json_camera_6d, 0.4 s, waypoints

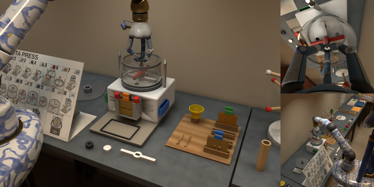R 5 -143 1107, 3 88 47, 95 -17 26, 18, tips 0 -17 145, 15 9 145, -14 9 145. Base. Camera 654, -2 -88 -48
{"arm": {"position": [0.005, -0.143, 1.107], "rotation": [-0.315, -0.442, 0.840, 0.949, -0.174, 0.264], "gripper": 0.018, "thumb": [0.000, -0.017, 0.145], "index": [0.015, 0.009, 0.145], "middle": [-0.014, 0.009, 0.145]}, "base": [0.000, 0.000, 0.000]}

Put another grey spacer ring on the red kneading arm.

{"arm": {"position": [0.005, -0.113, 1.123], "rotation": [-0.315, -0.443, 0.840, 0.949, -0.174, 0.264], "gripper": 0.015, "thumb": [0.000, 0.007, 0.130], "index": [-0.016, -0.010, 0.120], "middle": [0.017, -0.010, 0.120]}, "base": [0.000, 0.001, 0.000]}
